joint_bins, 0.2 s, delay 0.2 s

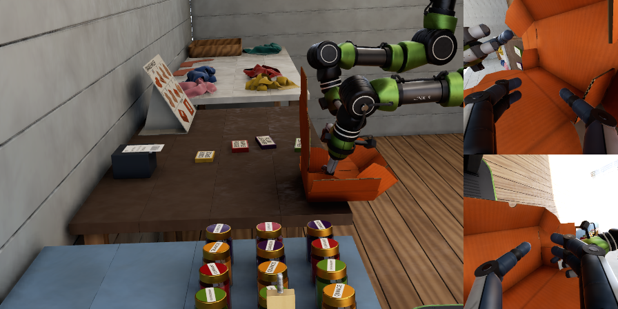R joints -18 5 91 13 -106 -78, 417 27 920, -26 74 -62, 5 65 76, 31, tips 0 -25 145, 12 24 146, -12 24 146. L joints 9 -2 92 21 -78 -100, 493 126 894, 18 -85 -50, 17 52 -83, 60, tips 0 39 146, 12 -38 147, -12 -38 147. Torso joints 738. Base. Camera 656 1639 1326, 5 -96 -27, -100 -4 -5

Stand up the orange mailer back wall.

151 118 123 158 126 143 63 128 128 128 128 128 128 128 128 128 128 128 128 128 128 128 142 128 128 128 128 128 128 128 128 128 128 128 128 128
